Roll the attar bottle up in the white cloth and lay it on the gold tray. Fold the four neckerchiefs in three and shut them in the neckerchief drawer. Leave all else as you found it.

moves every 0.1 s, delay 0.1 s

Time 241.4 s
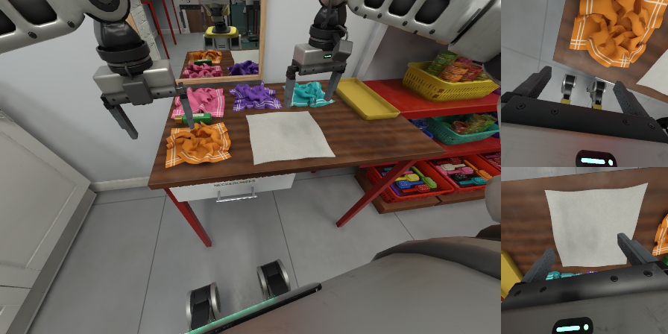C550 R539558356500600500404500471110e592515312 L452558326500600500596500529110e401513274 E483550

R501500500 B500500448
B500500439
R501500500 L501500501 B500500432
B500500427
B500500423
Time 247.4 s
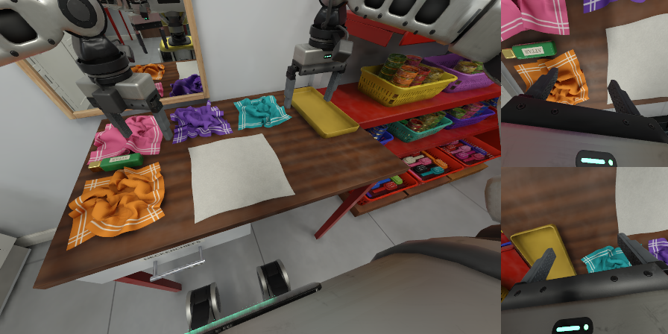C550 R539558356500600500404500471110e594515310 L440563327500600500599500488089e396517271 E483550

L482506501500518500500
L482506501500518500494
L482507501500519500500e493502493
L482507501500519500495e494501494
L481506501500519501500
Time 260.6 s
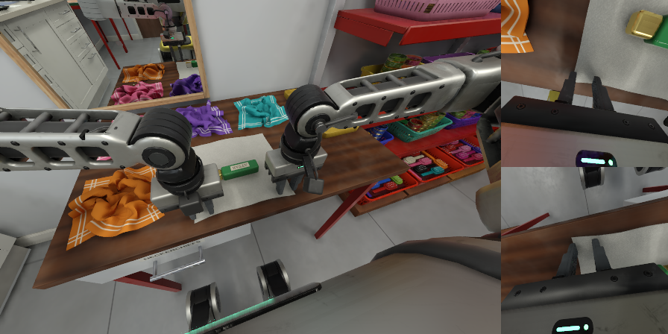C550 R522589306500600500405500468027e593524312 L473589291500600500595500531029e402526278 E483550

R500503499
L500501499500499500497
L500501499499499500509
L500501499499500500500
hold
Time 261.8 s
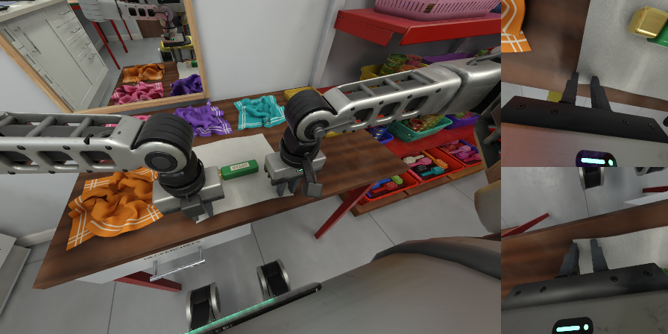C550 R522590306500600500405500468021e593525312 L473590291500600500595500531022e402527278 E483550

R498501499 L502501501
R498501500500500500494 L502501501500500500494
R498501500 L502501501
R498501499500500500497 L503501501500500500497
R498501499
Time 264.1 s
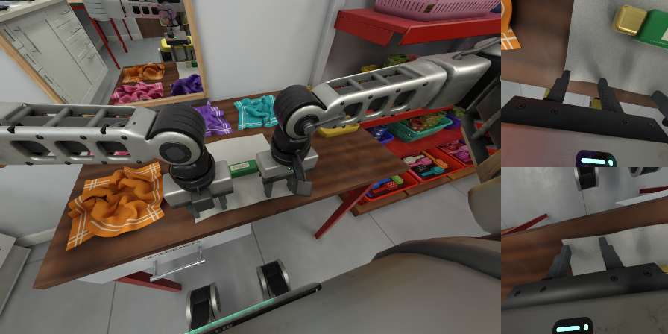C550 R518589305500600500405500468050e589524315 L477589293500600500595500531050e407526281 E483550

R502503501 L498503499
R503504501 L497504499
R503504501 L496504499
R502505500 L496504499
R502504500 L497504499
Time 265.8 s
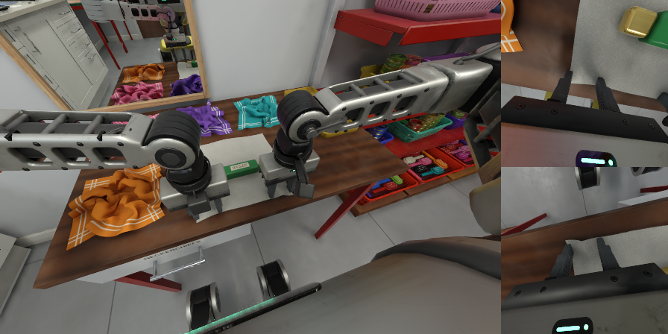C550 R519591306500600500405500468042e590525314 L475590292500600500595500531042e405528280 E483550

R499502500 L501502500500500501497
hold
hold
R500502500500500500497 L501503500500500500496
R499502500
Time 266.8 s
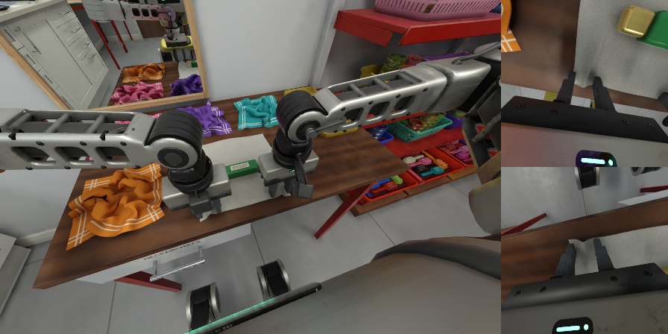C550 R518590306500600500405500468032e590525314 L476590293500600500595500531032e405528280 E483550

R499502499500500500496 L500503500500500500497
L501503500
hold
R500502500500500499497 L501502500499500500496
R499502500500500499497
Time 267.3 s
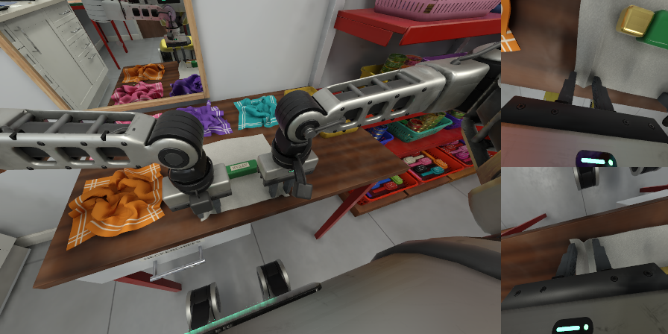C550 R518590306500600500405500469028e589525314 L476590293500600500595500531029e406528280 E483550

hold
hold
R500502500500500500496 L501502500500500500496
R499502499
hold
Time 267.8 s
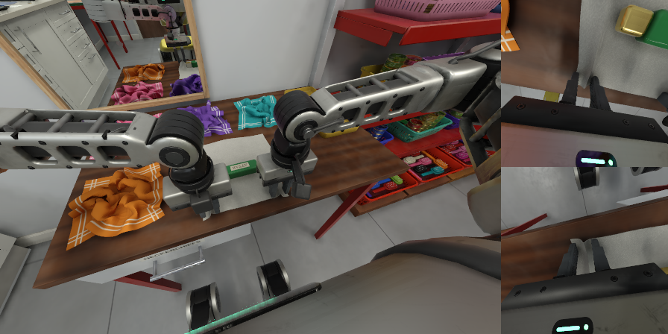C550 R518590305500600500405500469022e589525315 L477590293500600500595500531021e406528280 E483550

hold
hold
hold
R499502500500500500495 L501502500500500500496
R499502500500500500490 L501502500500500500490
L501502500
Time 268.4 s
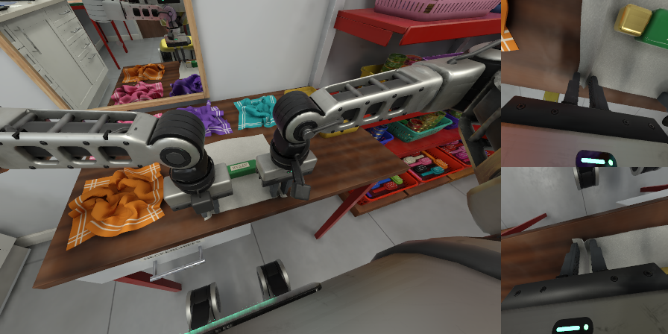C550 R517590305500600501405500469011e588525315 L477590293501600501595499531012e406528280 E483550

R500502500499500500497 L500503500499500501497
L500503500
R500502500500500499497 L499502500500499501497
L500502500
R502502500 L498503499499500501500
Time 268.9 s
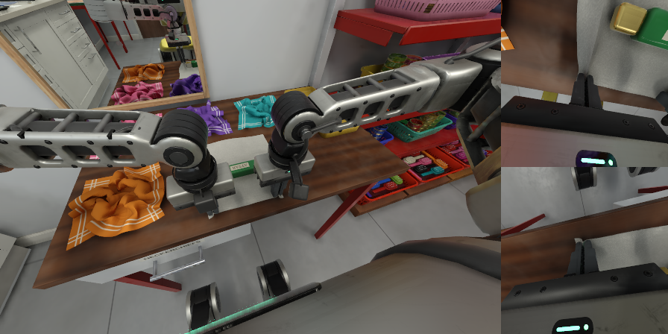C550 R516590305499600500405499468003e588525315 L478590293501600501595499532003e407528281 E483550

R502502500
R501502500 L499502499
hold
hold
hold
R500494502499500499500 L498495501498500501500
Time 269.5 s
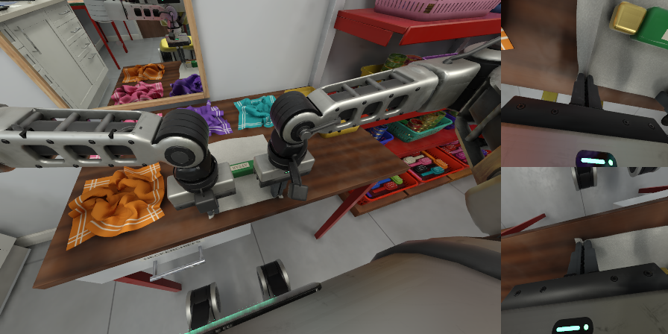C550 R516590305499600500405500468003e587525316 L478590293501600500595499531003e407528281 E483550

R499486504497500499500 L498486503497500500500
R498480506497500498500 L499480505497500500500
R497479507496500498500 L498479507496500499500
R496481510495500498500 L497481509494500499500
R496483512493501497500 L496483511493499498500
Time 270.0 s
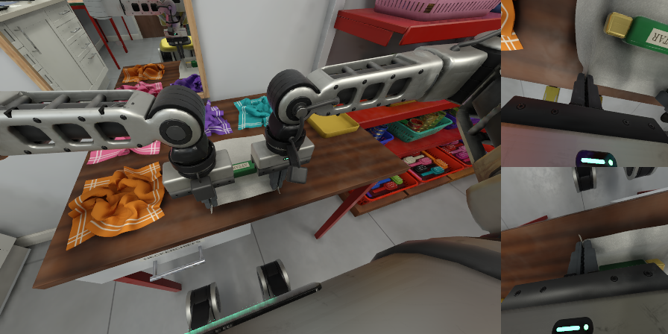C550 R515583307501600495405500468003e586522316 L478583295502600496595500531003e407525281 E483550

R496485514492500497500 L495485513492500497500
R495487515491500497500 L494487516491500497500
R495491516490500497500e487494505 L494491517490500497500
R494493517490500496500e485496506 L495493516490500497500
R494495517490500496500 L494495517489500497500
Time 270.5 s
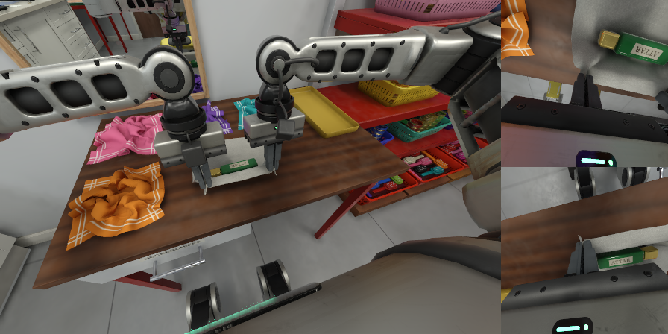C550 R513576314506598480405499468003e581520318 L475576303507598480595500531003e407524281 E483550

R494496518489500496500 L494496518489500497500
R495498518489500496500e489502504 L494498518489500496500e511502506
R495500518490500496500e480503506 L494500518490500496500
R494504518490500496500 L494503519490500497500
R493507519489500496500 L493507518489500497500
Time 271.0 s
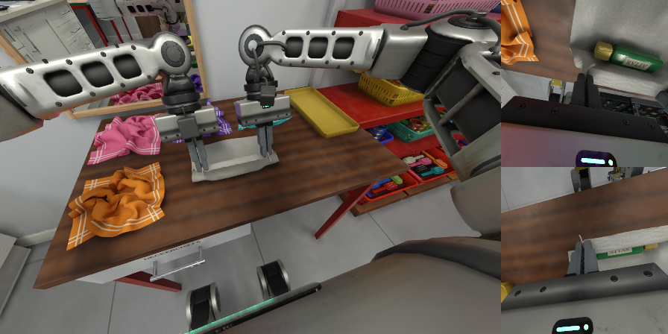C550 R509574325513590459405500468003e568522322 L472574313514590459595499531003e415527285 E483550

R495509517490500497500e474505505 L494509516490500497500
R496508513492500497500e478502503 L495509514492500498500
R498505508496500498500e487499501 L497505508495500499500
R499502503
hold
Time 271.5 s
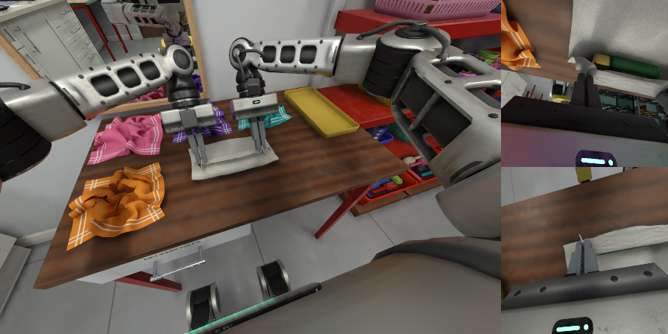C550 R507578331518583447405500468003e559523324 L470578320517583447595500531003e422531288 E483550

L500500500
hold
hold
R499502505 L498502505
R497504510 L497504509501500500500
R496507513501500500500 L496506511
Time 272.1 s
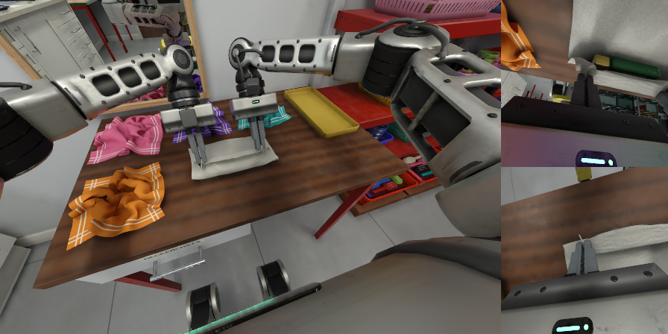C550 R507578332517583447405500469003e558523324 L469578321517583447595500531003e423531288 E483550

R496508512 L496507512501500501500
R497510511502500501500 L496510511502500501500
R497512509 L496512509
R497512508 L497513507
R498511506501500500500 L498511506501500501500
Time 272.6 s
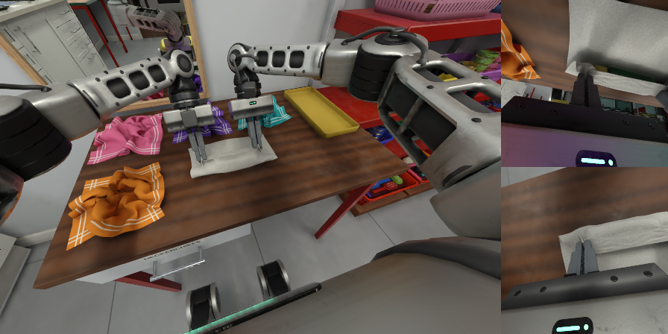C550 R505582338516584449405499469003e553526324 L468582326517584449595500531003e427532289 E483550

R500508503 L499507503
L499505501
hold
hold
L500504499
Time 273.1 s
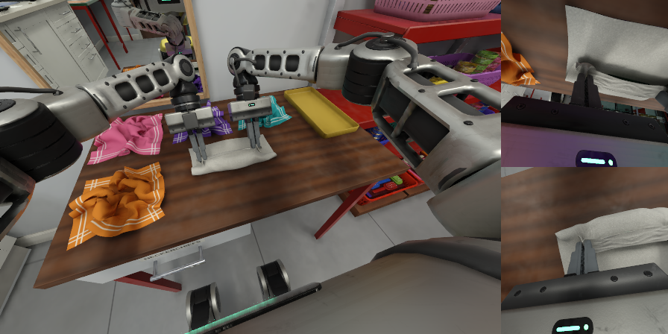C550 R504584340516585449405499469003e551527325 L467584328517585450595499531003e429533290 E483550

hold
R501505500501500499507 L499504499500500501507
R502503500 L498502499
R502500500500500500508 L498499500500500500508
R503495503501500500500 L497496501501500501500
R502494507504500501500 L495495504504500501500
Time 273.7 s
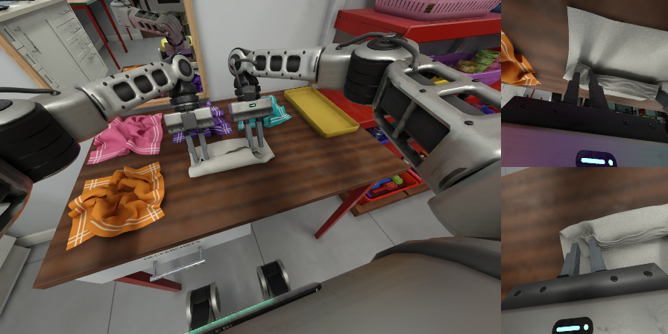C550 R505584340516585450405500469017e552527324 L466584328517585450595500531018e429533290 E483550

R500493512509500503500 L493493509509500503500
R498491515513500504500 L492490513514500505500
R497486512515500505500 L495485511515500505500
R498481507516500505503 L497481507515500505503e481479493
R499480504514500505500 L499480504514500504500
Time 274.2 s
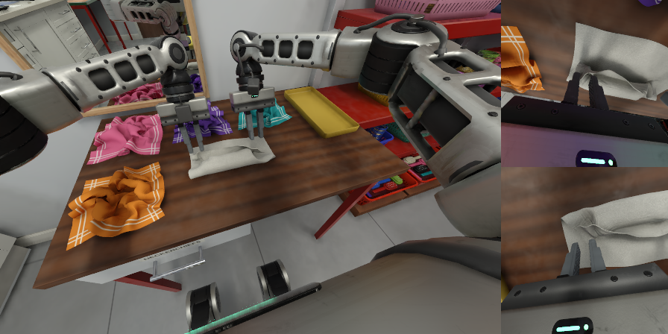C550 R504579346511594468405500469019e557522324 L463579333511594468595500531019e423528288 E483550

R499483503511500504500 L499483503511500503500
R499491502
L500498501501500501500
R500500500500500500500
L500500500500500500500
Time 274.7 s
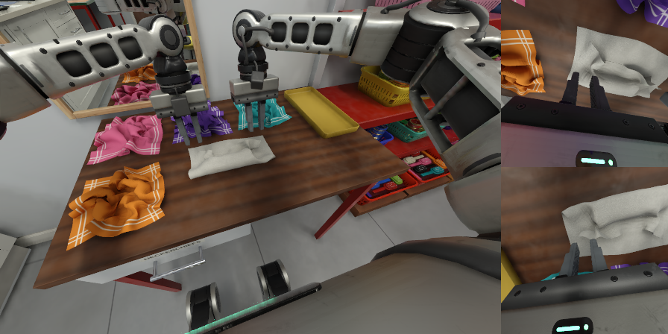C550 R504573347506598480405500469020e563517323 L463574334506598480595500531021e418522286 E483550

hold
hold
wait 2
R497501492504500501503 L492497490502500501500
R493501484509500503506 L483493481503500501500
R491499479512500504500e516490495 L476489474504500501500
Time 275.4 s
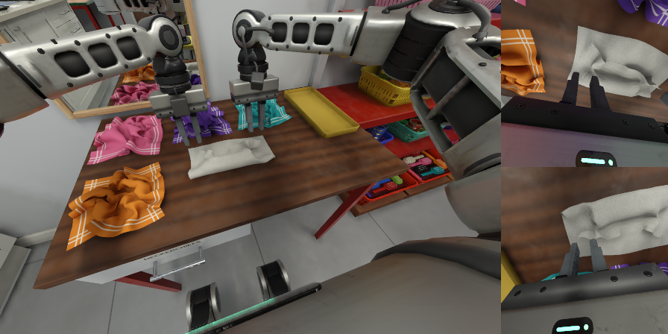C550 R503574345505599484405500469026e566516322 L461573331506598482595500531021e411521283 E483550

R490499477513500505504 L474490472505500502500
R490500476513500505500 L473492470505500502500
R490500477512500504505 L473495470504500501503e466494471
R491501479511500504500 L474497471504500501500
R491503480510500504505 L474499471504500502506
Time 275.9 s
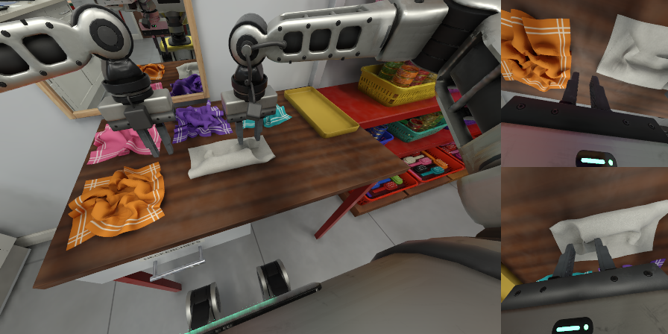C550 R498573333497600508405500468035e571511320 L447568316503600491595500531024e392518268 E483550

R491506480510500503500 L475500471504500502500
R491507481510500503503 L475500472504500502508
R492509483509500503500 L475500471504500501500
R494511486507500503500 L475500471503500501507
R495515490506500502500 L476500470
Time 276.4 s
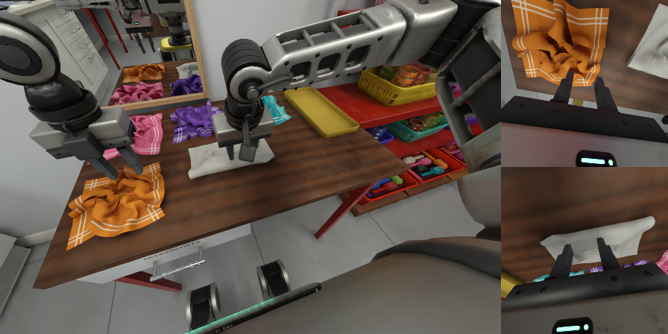C550 R494576324492597524405500469043e569511320 L434568302501600499595500531037e381519254 E483550

R496517495505500501500 L477500469500500501506
R497521497503500501500 L477500468
R498522498502500501500 L480500471
R500515499 L488500482
R500506500
